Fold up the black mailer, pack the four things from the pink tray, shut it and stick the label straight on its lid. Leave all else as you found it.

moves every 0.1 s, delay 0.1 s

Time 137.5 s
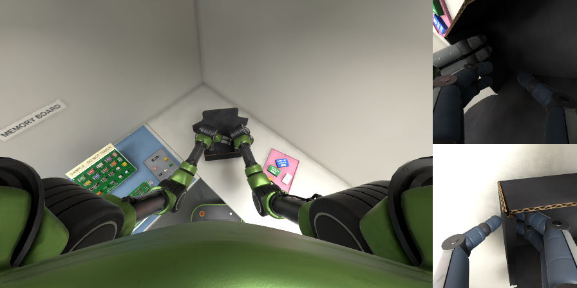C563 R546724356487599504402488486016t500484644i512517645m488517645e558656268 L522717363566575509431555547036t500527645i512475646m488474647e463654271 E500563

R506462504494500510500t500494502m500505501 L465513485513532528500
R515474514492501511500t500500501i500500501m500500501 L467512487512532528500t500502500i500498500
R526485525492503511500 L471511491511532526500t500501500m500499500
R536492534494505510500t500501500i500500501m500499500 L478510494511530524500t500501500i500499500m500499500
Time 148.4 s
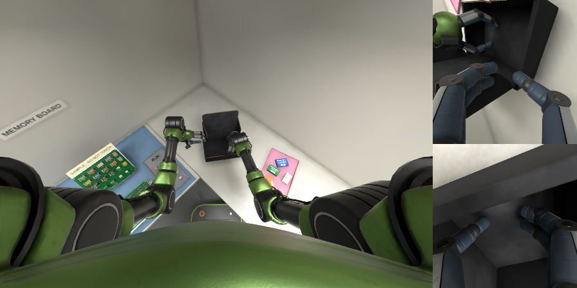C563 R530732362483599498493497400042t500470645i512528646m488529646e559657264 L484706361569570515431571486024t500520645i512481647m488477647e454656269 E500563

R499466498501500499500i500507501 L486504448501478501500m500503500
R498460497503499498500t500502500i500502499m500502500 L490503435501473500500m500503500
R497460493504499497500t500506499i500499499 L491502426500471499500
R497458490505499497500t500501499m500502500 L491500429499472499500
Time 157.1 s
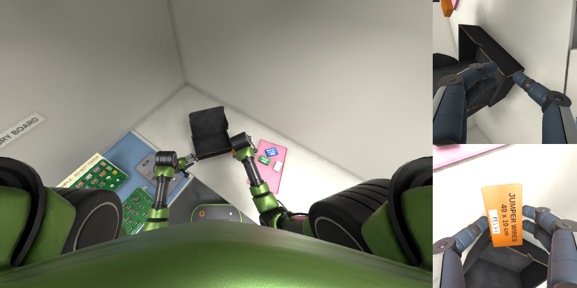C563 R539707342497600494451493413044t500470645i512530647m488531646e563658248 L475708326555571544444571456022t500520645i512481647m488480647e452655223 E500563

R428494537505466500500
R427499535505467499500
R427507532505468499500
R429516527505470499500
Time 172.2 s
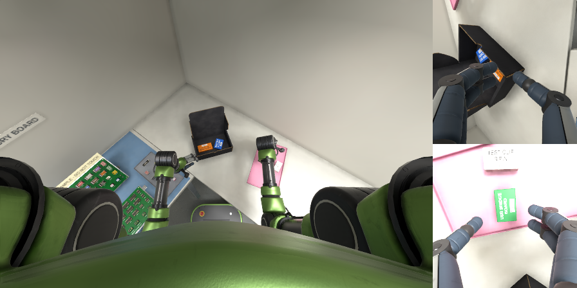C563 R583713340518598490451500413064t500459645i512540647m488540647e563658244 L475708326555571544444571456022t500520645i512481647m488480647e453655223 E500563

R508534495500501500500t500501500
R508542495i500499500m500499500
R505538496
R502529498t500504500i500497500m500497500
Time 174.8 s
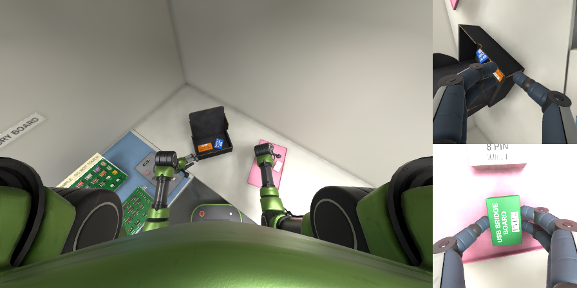C563 R586731339519598489450500413040t500472645i512528646m488528646e563658246 L475708326555571544444571456022t500520645i512481647m488480647e453655223 E500563

R451457515495486495500
R435461520496485496500
R429464520497484498500
R426468518498484499500
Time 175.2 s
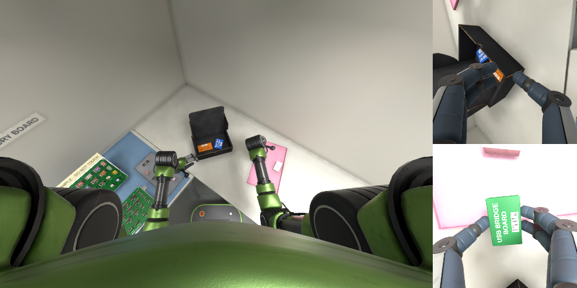C563 R572717344526596487463498407040t500472645i512528646m488528646e563658249 L475708326555571544444571456022t500520645i512481647m488480647e452655223 E500563

R424471515499482500500
R421477513500481501500
R420484512500480501500
R421492516501481501500
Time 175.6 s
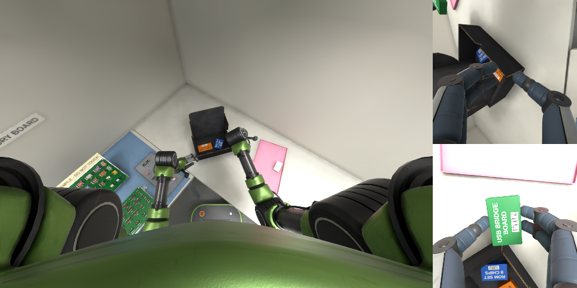C563 R547707349530595492483497402040t500472645i512528646m488528646e559658257 L475708326555571544444571456022t500520645i512481647m488480647e453655223 E500563

R424500523502482502500
R431512533503487505500
R440524538504492507500
R459535535502498508500
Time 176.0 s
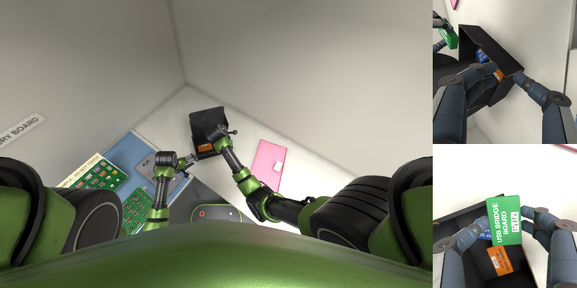C563 R520706357529596500504499400040t500472645i512528646m488528646e551655267 L475708326555571544444571456022t500520645i512481647m488480647e453655223 E500563

R478542527501503507500
R493541516500504506500
R499537507500503504500
R501529501
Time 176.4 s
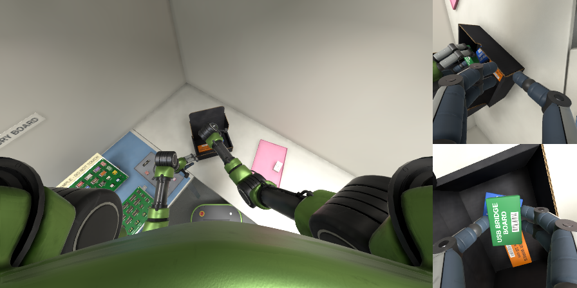C563 R509719367523597501504500400040t500472645i512528646m488528646e544651277 L475708326555571544444571456022t500520645i512481647m488480647e453655222 E500563

R501522499
R501513499
R501506499
hold
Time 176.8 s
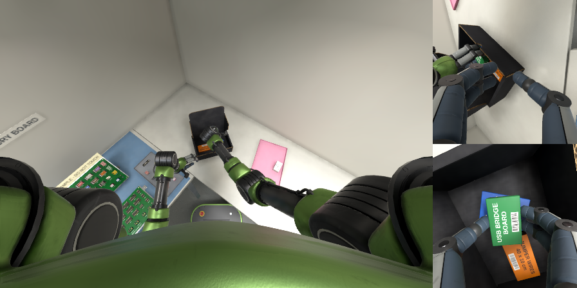C563 R509728368521598500503500400040t500472645i512528646m488528646e543650280 L475708326555571544444571456022t500520645i512481647m488480647e453655223 E500563

hold
Rt500506498i500495499m500495499
Rt500502500i500498500m500498500
Rt500499500i500501500m500501500
R501500499t500498500i500502500m500502500
Rt500497500i500503500m500503500
Rt500496500i500504500m500504500
Rt500494500i500505500m500506500
Rm500507500
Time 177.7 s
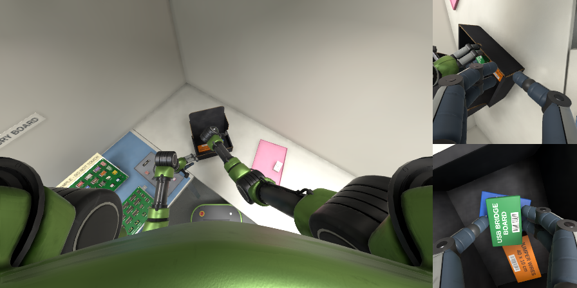C563 R509728368521598501503500400046t500468645i512531646m488531646e543650280 L475708326555571544444571456022t500520645i512481647m488480647e453655223 E500563

Rm500504500
Rm500501500
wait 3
R500498499
R500496499
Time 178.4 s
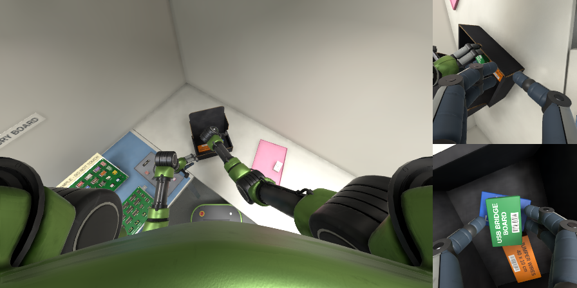C563 R509728368521598501503500400055t500464645i512535646m488536646e543650280 L475708326555571544444571456022t500520645i512481647m488480647e453655223 E500563

R501483499500501500500
R501469497499503500500
R504456490497510501500m500499500
R510453479493518501500m500500501
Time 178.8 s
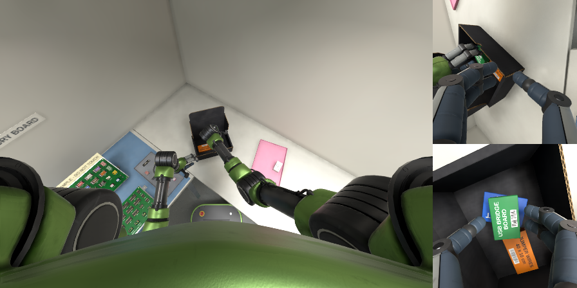C563 R509723368521598500501500400055t500464645i512535646m488536646e544651279 L475708326555571544444571456022t500520645i512481647m488480647e453655223 E500563

R522457465489526501500t500503500i500497500m500497500
R536466454486532500500t500502500i500499500m500498500
R550478454487538500500t500503500i500498500m500497500
R561488461489542499500t500500501i500500501m500500501
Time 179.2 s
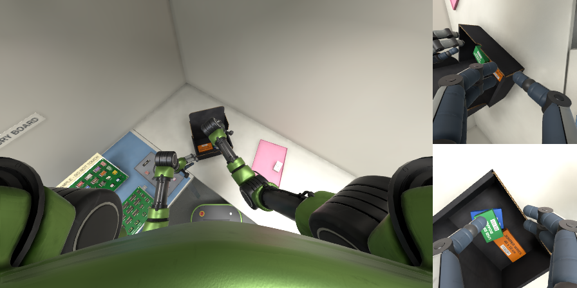C563 R518708356516597482471488405051t500465645i512534646m488534646e547652275 L475708326555571544444571456022t500520645i512481647m488480647e453655223 E500563

R568497470493544499500t500503500i500497500m500497500
R571502477495544498500t500500501i500499500m500499500
R572505480498545497500t500501500
R572506481500545496500t500501500i500499500m500499500
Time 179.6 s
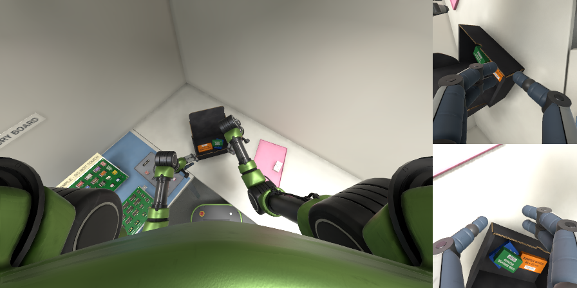C563 R539707346504595469428481433048t500467646i512532646m488532647e554655271 L475708326555571544444571456022t500520645i512481647m488480647e453655223 E500563

R574508480502545495500t500501500
R575508480504544494500
R577509479507544493500
R578509479509543491500t500501500m500499500
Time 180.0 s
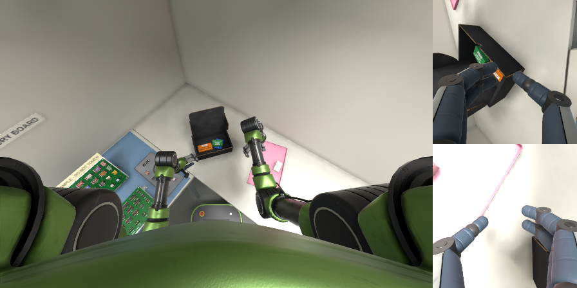C563 R564709340493596473403486478047t500467646i512531646m488532647e561656266 L475708326555571544444571456022t500520645i512481647m488480647e453655223 E500563

R577509478511542490500i500499500
R576507477511542489500
R573505475512542489500t500504499i500497499m500497499
R567504476512540489500t500501500i500499500m500499500
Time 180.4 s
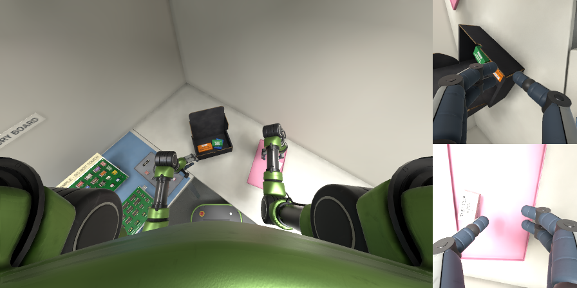C563 R590712333493599489404496527046t500468646i512531646m488531647e564657259 L475708326555571544444571456022t500520645i512481647m488480647e452655223 E500563

R547502482509528492500
R525501490
R509500496501505497500
hold
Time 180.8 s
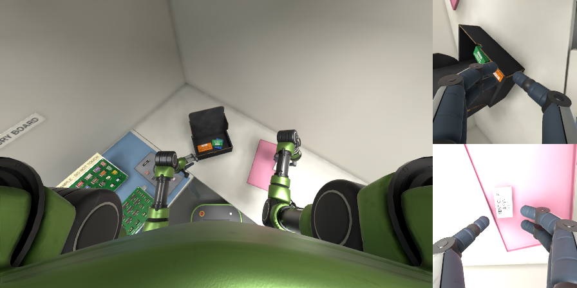C563 R605713329499600500416499554044t500469646i512530646m488530647e565658255 L474708326555571544444571456022t500520645i512481647m488480647e452655223 E500563

hold
hold
R497517495
R495533492t500501500m500499500
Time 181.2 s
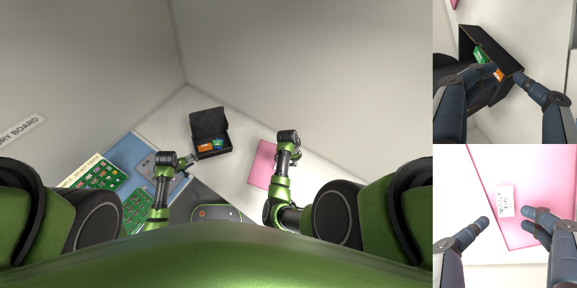C563 R605713328500600500416500555044t500469646i512530646m488530647e566658255 L475708326555571544444571456022t500520645i512481647m488480647e452655223 E500563

R495542491i500499500
R496538494i500500501
R498531497t500504499i500497500m500497500
R499523498t500501500i500498500m500498500
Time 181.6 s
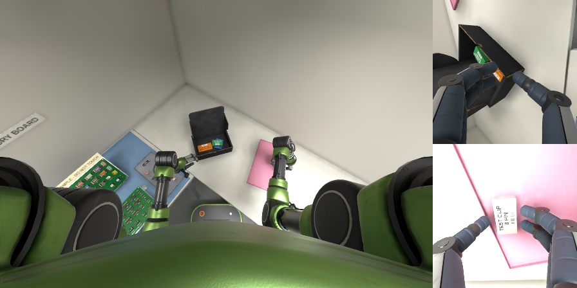C563 R604726326500600499416501555043t500470646i512530647m488530647e565658254 L475708326555571544444571456022t500520645i512481647m488480647e452655223 E500563

R500514499
hold
hold
Rt500504500i500496500m500496500
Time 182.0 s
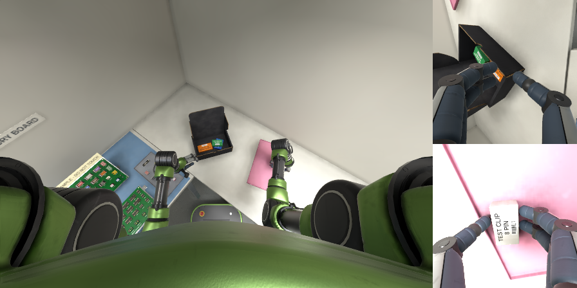C563 R604731326500600500416500555040t500471646i512528647m488528647e565658255 L475708326555571544444571456022t500520645i512481647m488480647e452655223 E500563

Rt500505500i500495500m500495500
R500500499t500505500i500495500m500495500
Rt500502500i500495500m500495500
Rt500503499i500498499m500498499
Rt500506498i500496499m500496499
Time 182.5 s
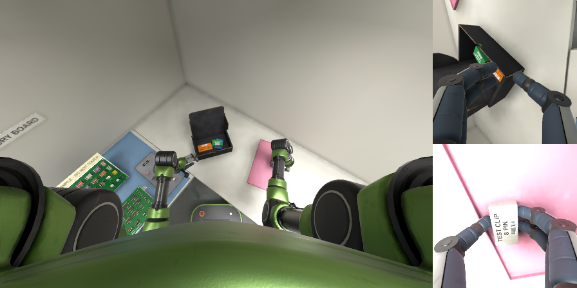C563 R604731326500600500416500555033t500474646i512524647m488524647e565658255 L475708326555571544444571456022t500520645i512481647m488480647e452655223 E500563

Rt500510497i500494498m500494498
hold
Ri500493498m500493498
R499500499
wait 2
R500500499
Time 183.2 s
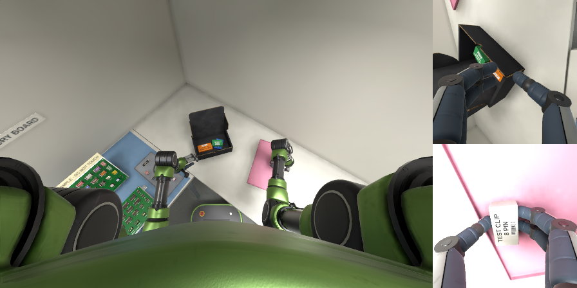C563 R604732326500600500416500555031t500475645i512524646m488524646e565658255 L475708326555571544444571456022t500520645i512481647m488480647e452655223 E500563

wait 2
R498485500499498500500
R492471504497494499500
R474465514495486499500
R455469524493479501500
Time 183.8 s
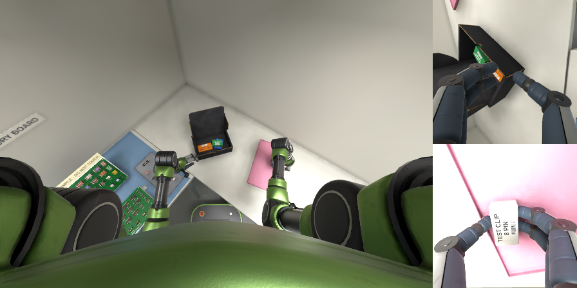C563 R603729326500600499416501554031t500475645i512524646m488524646e565658255 L475708326555571544444571456022t500520645i512481647m488480647e452655223 E500563

R440474531493475503500
R434477534495474505500
R432479533497474506500
R431479532499475506500
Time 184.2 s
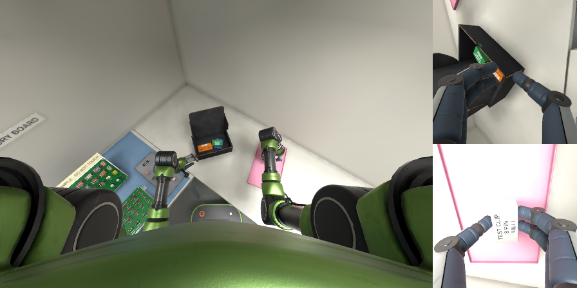C563 R586718336500600491404503528031t500475645i512524646m488524646e564657260 L475708326555571544444570456022t500520645i512481647m488480647e452655223 E500563

R431478530500476505500
R430478528501477505500
R428479526502477505500
R427481524503477504500
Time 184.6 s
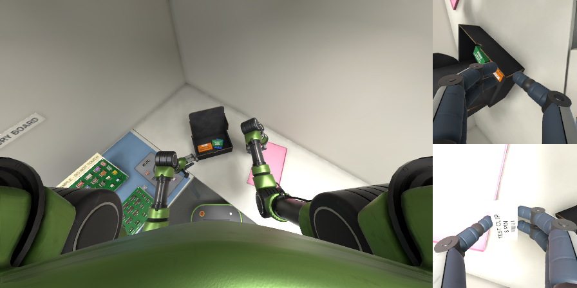C563 R562711347498599490400498500031t500475645i512524646m488524646e560656267 L475708326555571544444571456022t500520645i512481647m488480647e452655223 E500563

R426485521503477504500
R425489519503477504500
R424494516503475504500
R423499514504474504500
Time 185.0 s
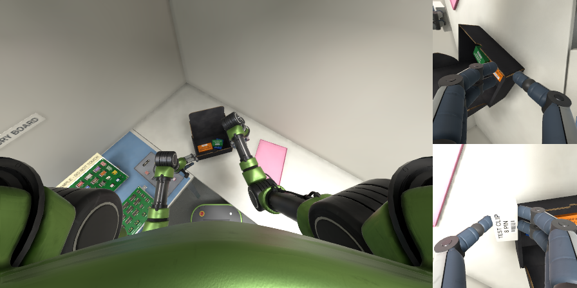C563 R537706355496600492404494472031t500475645i512524646m488524646e553654274 L475708326555571544444571456022t500520645i512481647m488480647e453655223 E500563

R423507512505471504500
R424514510506470503500
R431521507506469502500
R440527504505469500500
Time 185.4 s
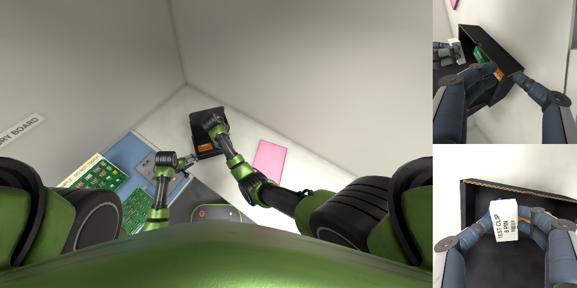C563 R510707359495600495419493442031t500475645i512524646m488524646e544651278 L475708326555571544444571456022t500520645i512481647m488480647e453655223 E500563

R455531501504470498500
R468533500504473497500
R483531499503481497500
R493528499502489498500
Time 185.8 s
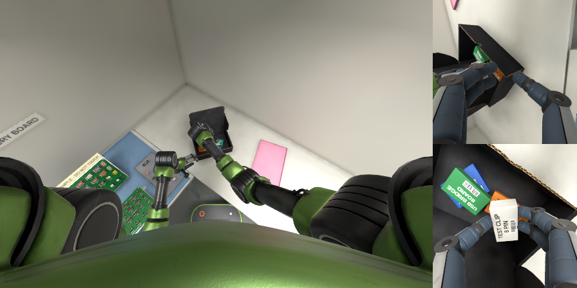C563 R493717360499600498444498417031t500475645i512524646m488524646e537648280 L475708326555571544444571456022t500520645i512481647m488480647e453655223 E500563

R499524499
R501521499
R501514499
R501507499501500501500
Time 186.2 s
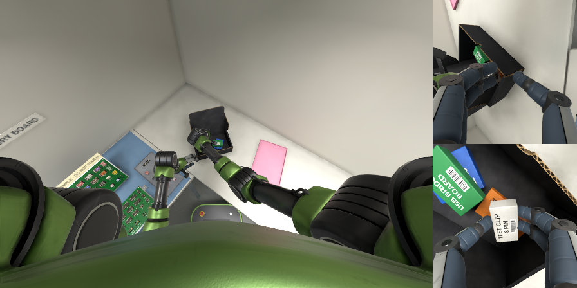C563 R490726361501600500452500412031t500475645i512524646m488524646e535647281 L475708326555571544444571456022t500520645i512481647m488480647e453655223 E500563

hold
hold
hold
R500500500
